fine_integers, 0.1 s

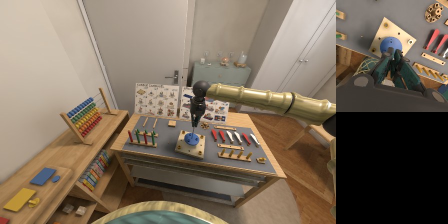R 678 10 220, 0 0 -100, 23 -97 0, 5. Base. Camera 133 24 705, 76 22 -61, 28 -96 0
67756,995,21980,-31168,-3605,-14,487,0,0,0

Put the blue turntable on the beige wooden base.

67844,1088,21358,-31262,-3477,-33,6,4,0,4
